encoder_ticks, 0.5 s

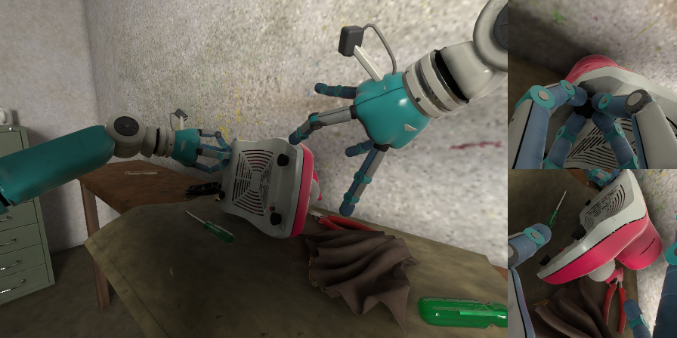R joints 89 13 -69 79 78 -33 109, 469 235 194, 15 86 -49, 93 -29 -22, 95, tips 0 -54 123, 92 0 112, 0 54 123, -95 0 110. L joints -1 52 22 103 90 -39 140, 516 511 148, 92 -31 -23, 19 -15 97, 12, tips 0 8 121, 16 0 120, 0 -17 121, -9 0 117. Torso joints 312. Head 44 12. Camera 145 65 235, 70 68 -21, 69 -72 0
3059,2199,1267,2948,2939,1677,3285,95,0,-54,123,92,0,112,0,54,123,-95,0,110,2032,2635,2300,3215,3074,1608,3638,12,0,8,121,16,0,120,0,-17,121,-9,0,117,312,2549,2185

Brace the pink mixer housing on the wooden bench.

3059,2199,1267,2948,2939,1678,3285,95,0,-54,123,96,0,108,0,54,123,-97,0,108,2023,2632,2304,3221,3077,1608,3636,0,0,-18,97,-20,0,89,0,22,87,20,0,91,312,2548,2186
